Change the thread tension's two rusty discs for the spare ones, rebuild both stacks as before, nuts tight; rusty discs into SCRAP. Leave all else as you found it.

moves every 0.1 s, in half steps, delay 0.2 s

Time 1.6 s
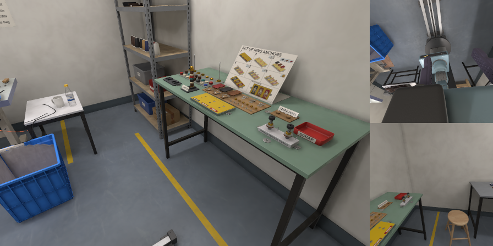C531 R368594339500600500554500416072e300555295

hold
R500496500
R500488500e500488500
R500478500e500476500
R500470500e500466500
R500460500e500460500
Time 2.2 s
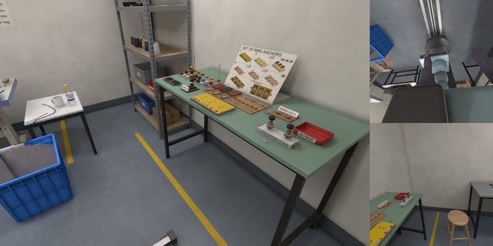C531 R368593339500600500554500416072e300554296

R500448500e503458501
R500446500e503458501
R500456500e501460502
R500458500e500458500
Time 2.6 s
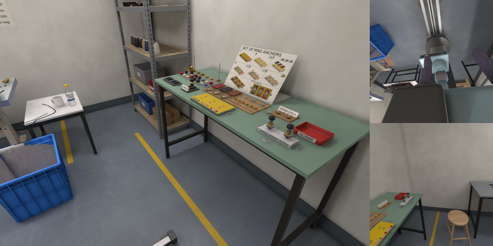C531 R368582339500600500554500416072e301546296

R500458500e500458500
R500460500e500458500
R500462500e500458500
R500458500e500458500
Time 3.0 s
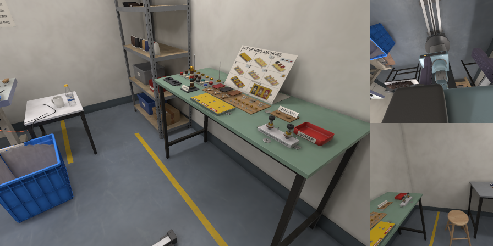C531 R368574339500600500554500416072e301537296

R500460500e500458500
R500460500e500458500
R500458500e500458500
R500458500e500458500
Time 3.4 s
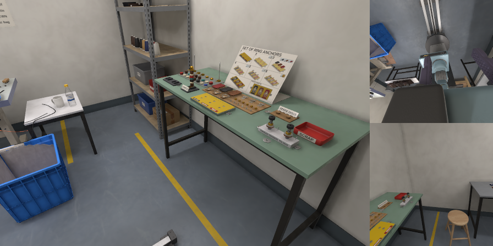C531 R368565339500600500554500416072e301528296

R500458500e500458500
R500458500e500458500
R500460500e500458500
R500460500e500458500
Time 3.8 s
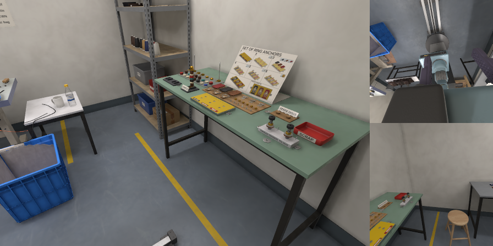C531 R368555339500600500554500416072e301519296

R500460500e500458500
R500466500e499458498
R500476500e499464498
R500488500e500478500
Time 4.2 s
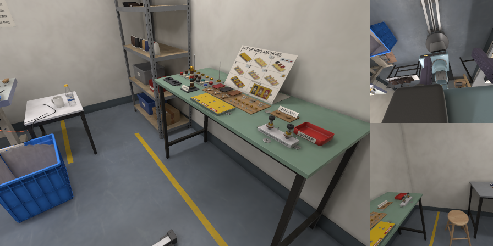C531 R368547339500600500554500416072e301510296

hold
hold
R500498500
hold
hold
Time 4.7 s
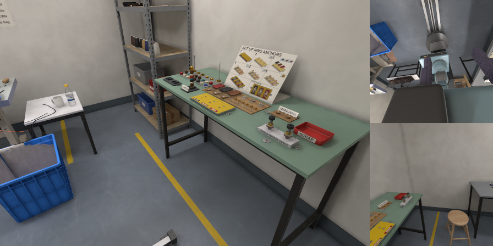C531 R368544339500600500554500416072e300505295

B501500500
B505500499
B510500499
B516500498
B520500497
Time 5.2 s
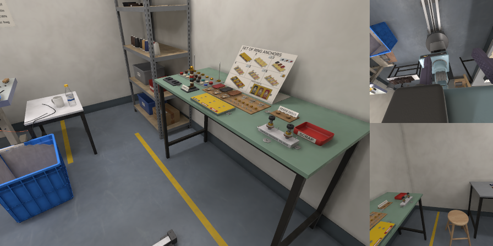C531 R369544340500600500554500416072e301505296

B525500496
B531500496
B536501496
B541501495
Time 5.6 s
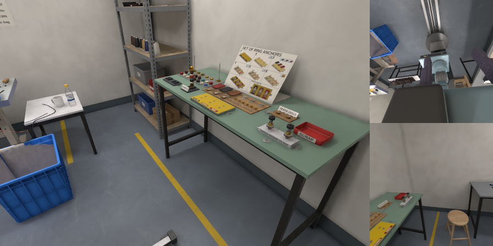C531 R378544344500600500553500415072e308505300

B544500494
B548501493
B553502493
B557502493
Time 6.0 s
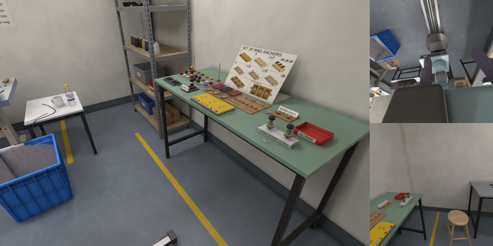C531 R394544351500600500552500414072e323505308

B560502492
B562502491
B564503491
B567504491
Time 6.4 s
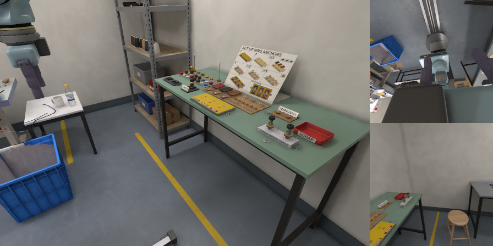C531 R417544362500600500550500413072e344505321

B569504491
B571505491
B571506491
B572506490
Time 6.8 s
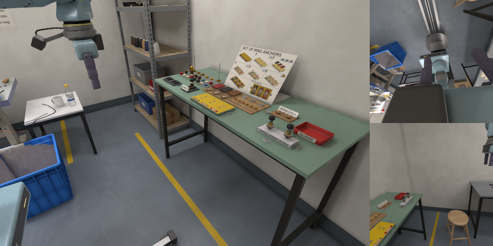C531 R443544375500600500547500412072e369505335

B573506490
B574507490
B571508491
B570508491
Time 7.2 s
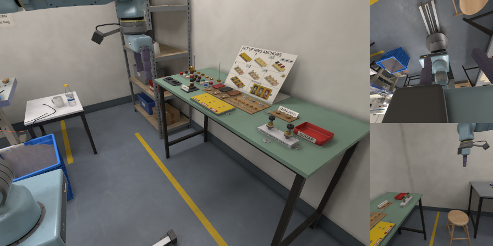C531 R472544389500600500545500410072e396505351

B569508491
B569509490
B568509490
B565509491
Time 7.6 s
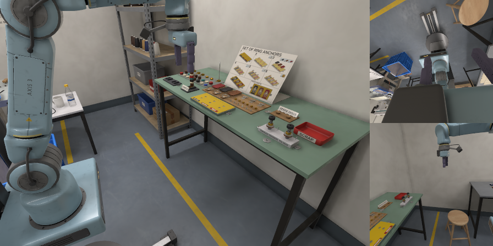C531 R496544400500600500542500409072e423505366

B561509492
B558509492
B555509493
B552509493
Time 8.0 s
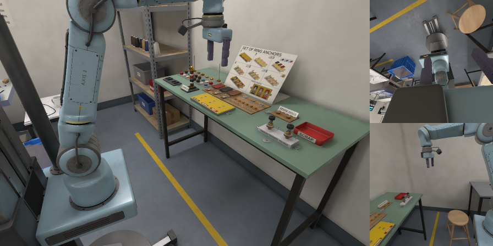C531 R524544414500600500540500408072e447505380

B547508494
B543508494
B539508495
B535506495
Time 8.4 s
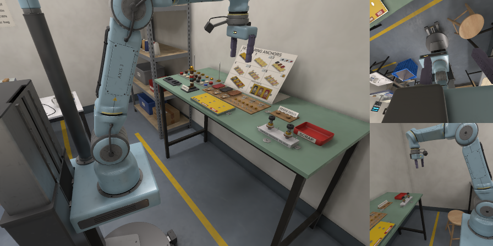C531 R544544424500600500538500407072e467505392

B530505496
B525505496
B520504497
B515503498
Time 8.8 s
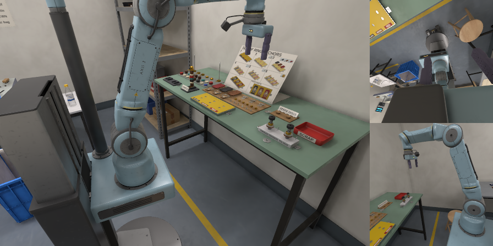C531 R557544430500600500536500407072e481505400

B510502499
B505501500
hold
hold
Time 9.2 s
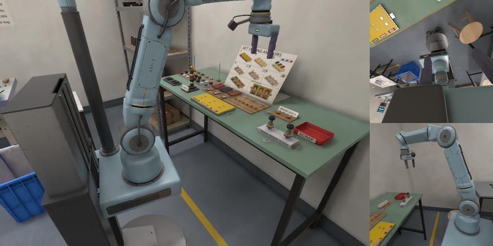C531 R562544433500600500536500407072e487505403

hold
hold
R515500507500498500500
R536504517
R558514529500496500500
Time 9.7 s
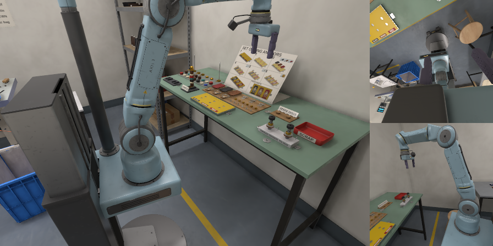C531 R562544433500600500536500407072e487505403

R571524535500494500500
R576542537500492500500
R576560535500492500500
R563578529500492500500
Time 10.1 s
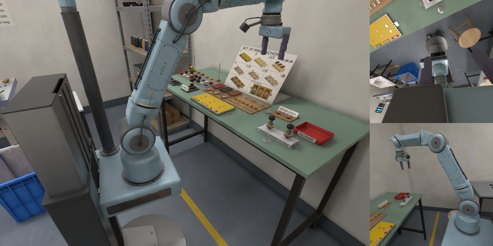C531 R573546438500600500539500408072e499510408

R553594526500492500500
R541604520500492500500
R532610514499492498500
R522614509499492498500
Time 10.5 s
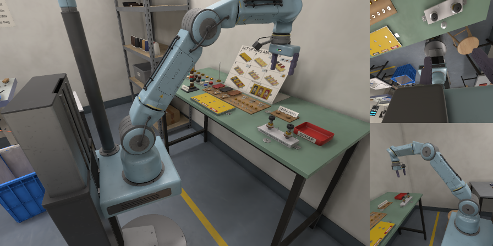C531 R589566445499600500545500411072e513519414

R515612507502492499500
R510604503502492499500
R507592502499494498500
R501566502499496498500
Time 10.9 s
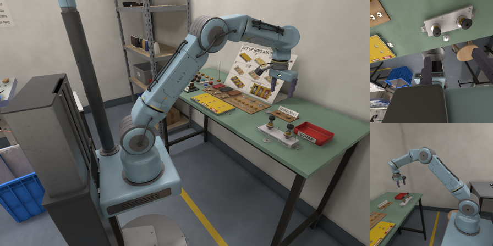C531 R593590447500600500551500414072e519525415

R499544503
R499520498500498500500
hold
hold
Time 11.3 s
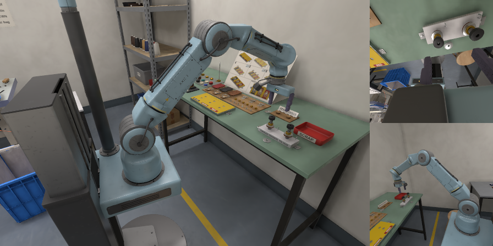C531 R594603448500600500553500415072e522528416

hold
R506516500500520500463
R511534501500540500500
R510556503500552500500
R504564501500550500500
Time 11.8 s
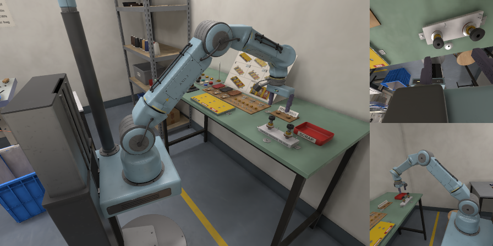C531 R594604447500600500549500413070e523528416

R502558499500532500500
R502540499500512500494
R501520496
R502506493500500500490
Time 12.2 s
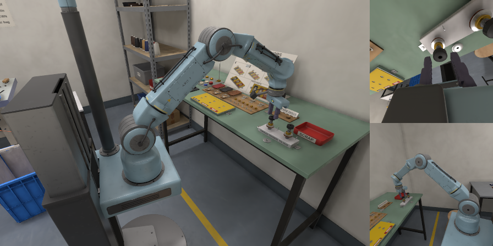C531 R596617448500600500518500402035e526533420

hold
R500498500
hold
hold
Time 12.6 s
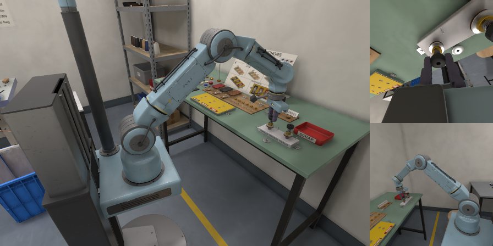C531 R596619447500600500517500401025e527534420

R501498502500500500490
hold
hold
hold
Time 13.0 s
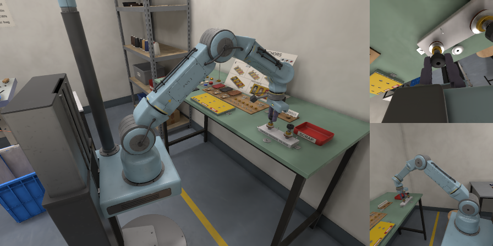C531 R596619446500600500517500401024e527534420

hold
R496498499500454500500
R491498499500410500500
R490498495500392500500
R491498492500390500500
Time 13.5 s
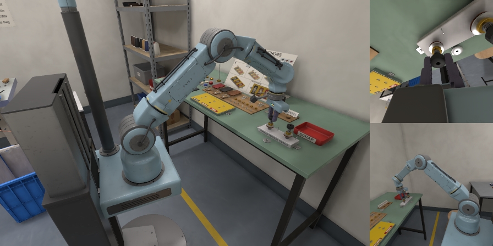C531 R596619446500600500520500402024e527533419

R493498492500392500500
R494498489500390500500
R496498489501392502500
R501498489501394502500
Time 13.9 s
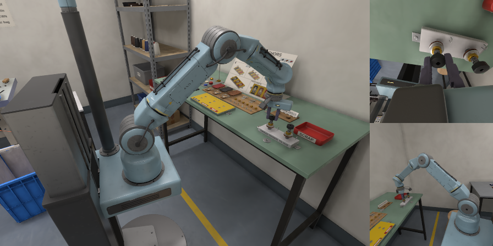C531 R594619445500600500589500455024e528532412

R502500489501392502500
R505500490501392502500
R507500489501394502500
R509500490499392503500
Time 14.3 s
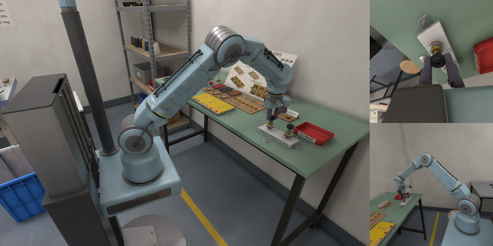C531 R593619443500600500594500534024e530533404

R511500494499394503500
R511500496499402503500
R509500497499436503500
hold
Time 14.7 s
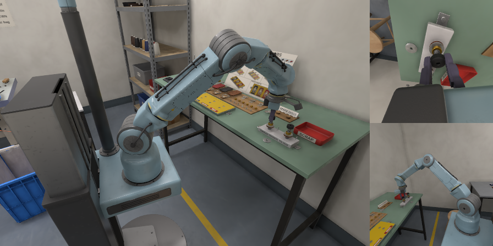C531 R595619441501600500541500591024e533535398

R503500501500496500500
hold
hold
R501500497500502500512
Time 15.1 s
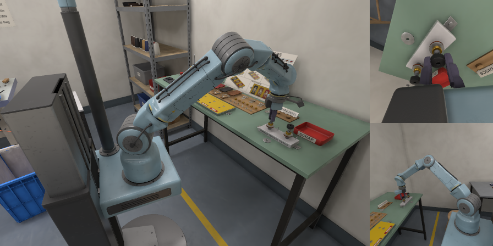C531 R596619440500600500513500599024e535536396

R501500496500510500500
R492500496500546500500
R487500498500584500500
R484500503500602500500
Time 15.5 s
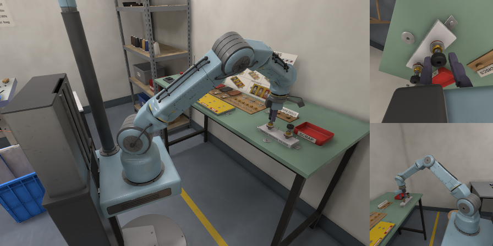C531 R596619440501600500515500599036e534536396

R487500506500604500500
R489500512500606500500
R493500515500608500500
R495500516500608500500e490496531
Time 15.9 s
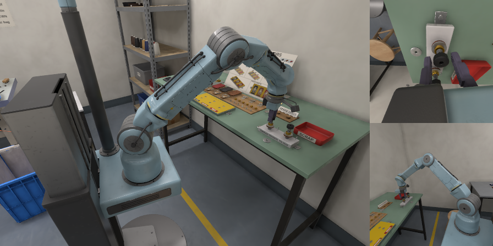C531 R593619440500600500574500567036e531533400

R500500517500608500500e491498530
R501498516500608500500e491498535
R506500517497610499500e492502539
R510500516498614501500e495506540
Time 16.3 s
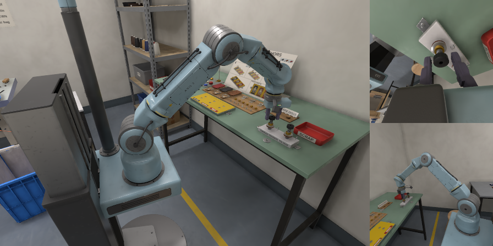C531 R592619443500600500600500502036e529532407

R511500513500616500500
R514500510499614498500
R515500507499616498500
R518500504500616500500
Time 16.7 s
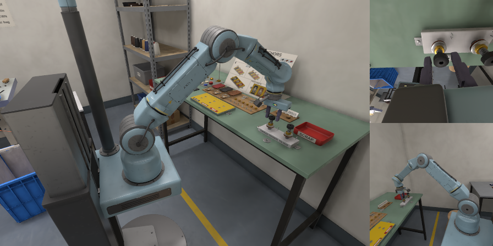C531 R594619447500600500560500420036e527532416

R518500498500620500500
R518500496500618500500
R516500492500618500500
R514500487499622498500
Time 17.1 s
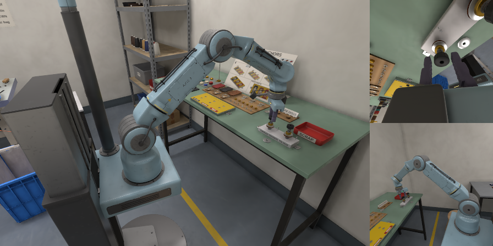C531 R597619448500600500488500401036e527535424

R511500483499622498500
R507500483500618500500
R502500482500618500500
R498500482500620500500
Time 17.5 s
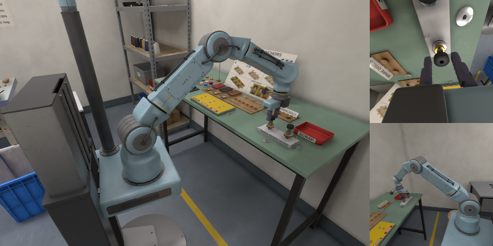C531 R600619445500600500409500458036e526538430

R494500483499618498500
R492500484499622498500
R487500487501618497500
R485500488502620499500
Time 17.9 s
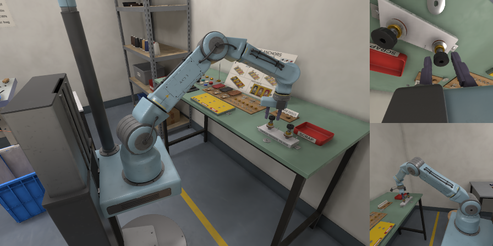C531 R600619441500600500410500544036e524540437

R483500493500620500500
R483500500500616500483
R489500506499580498500
R498500507
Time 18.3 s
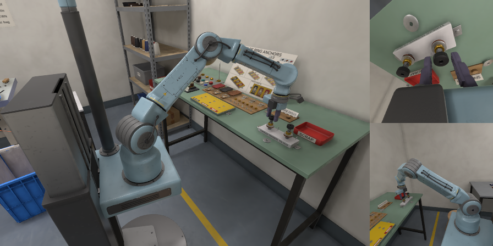C531 R597619439500600500478500598036e520542445

R504500505500466500500
R510500503501412502500
R512500504501384502500
R513500506500378500500
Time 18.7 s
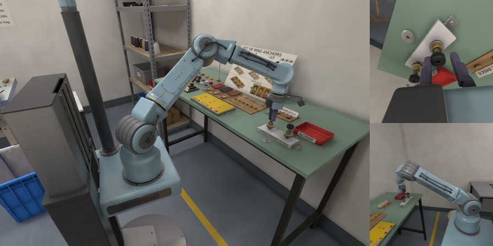C531 R596619440500600500503500600031e519543448

R511500509500378500500
R510500511500378500500
R506502513501382502490
R505502513501378502500
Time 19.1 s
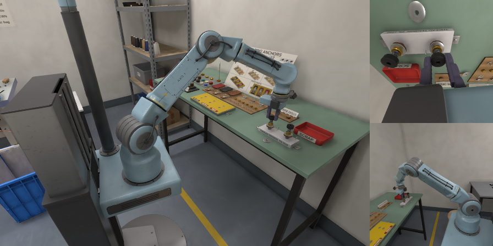C531 R598619441500600500425500566025e522540439

R501502515500380500500
R498502513500380500500
R496502512500380500500
R493502511501382502500
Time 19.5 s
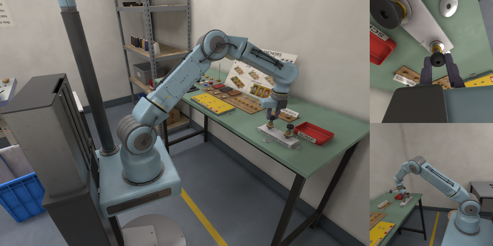C531 R599619444500600500400500494024e525537432

R491502510501380502500
R490502508500380500500
R489502504500380500500
R488502502498380501500
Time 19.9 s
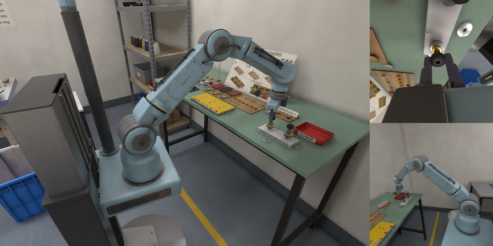C531 R598619446500600500452500412024e526535425

R489502498498380501500
R490502497501386502500
R492502494501386502500
R493502492501384502500
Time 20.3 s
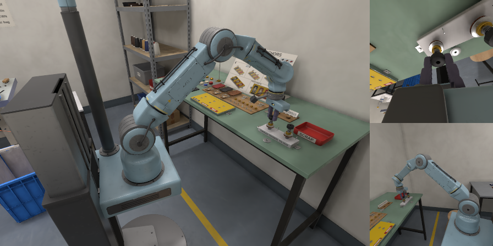C531 R595619446500600500538500408024e527533418

R495502491501388502500
R497502491501388502500
R499502490501390502500
R501504489501392502500
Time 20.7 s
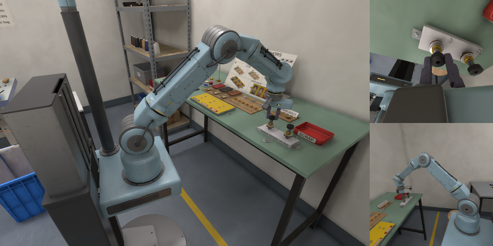C531 R593619444500600500595500468024e528532410

R503502490499390503500
R506504492499394503500
R508504493499396503500
R508504493499396503500
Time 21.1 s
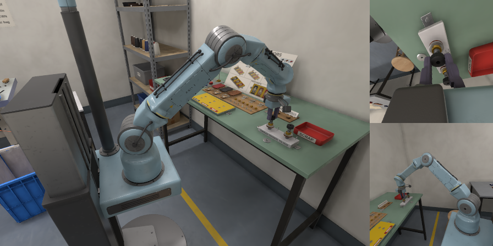C531 R593618442501600500588499548024e531533403

R511504494499396503500
R508504497499422503500
R504504499499464503500
hold
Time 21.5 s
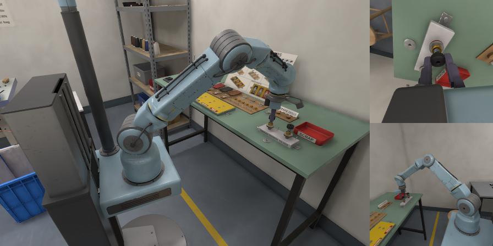C531 R595618441501600500529500596024e534535397

hold
R500504500500502500512
R499504498
R499504496499510503500
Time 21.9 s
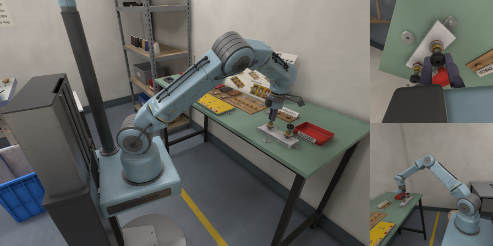C531 R596618440500600500513500599024e534536396

R492502496499544503500
R487500498500582500500
R484498503499602498500
R488498508499606498500e484486522
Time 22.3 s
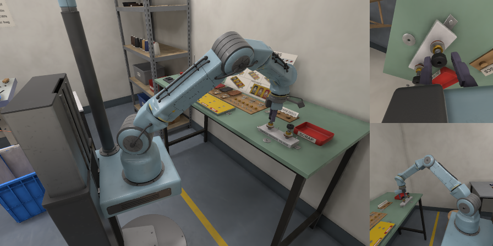C531 R595619440500600500526500596036e534536397

R489500512500606500500
R492500513500606500500
R495500516500608500500
R500500517499610498500
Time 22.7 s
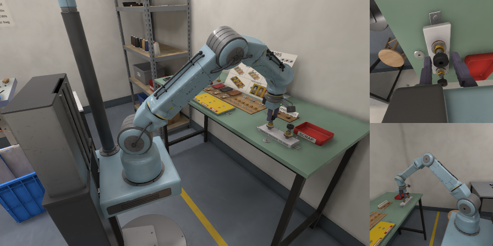C531 R592619441500600500586500551036e531533401

R503500516499610498500
R506498517500610500500
R509500514500612500500
R511500513500614500500
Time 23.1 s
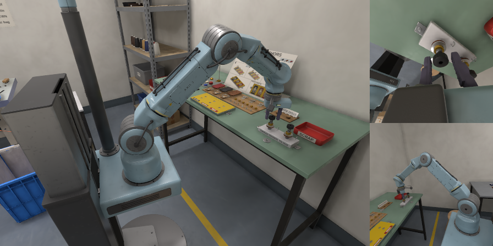C531 R592619444500600500598500481036e528531409

R514500510500614500500
R517500507500614500500
R518500504500618500500
R517500500498618501500
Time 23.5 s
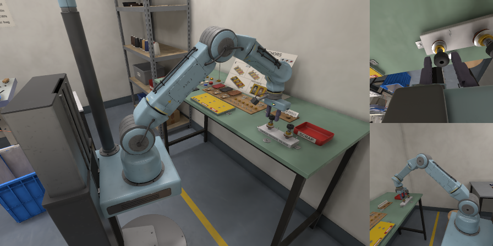C531 R594619448500600500542500409036e527533418

R517500494498620501500
R516500490499620498500
R513500487499620498500
R512500485500622500500
